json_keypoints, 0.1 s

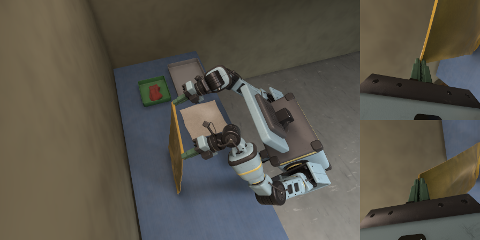R 659 -127 1334, 85 1 -52, -52 1 -85, 2. L 663 150 1328, 85 1 -53, -53 0 -85, 2. Base. Camera 714 537 2179, -6 -55 -83, -99 16 -4
{"right": {"points": [556.9, -128.0, 1397.4, 664.9, -126.9, 1344.0, 653.2, -126.7, 1325.0]}, "left": {"points": [561.1, 149.0, 1390.7, 657.3, 149.9, 1318.0, 669.1, 149.9, 1337.1]}, "base": [0.0, 0.0, 0.000]}

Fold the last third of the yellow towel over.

{"right": {"points": [526.9, -128.4, 1396.5, 626.2, -127.8, 1328.5, 613.6, -127.7, 1313.0]}, "left": {"points": [530.2, 150.0, 1389.8, 616.8, 150.9, 1306.1, 629.4, 150.9, 1321.6]}, "base": [-0.2, 0.1, 0.000]}
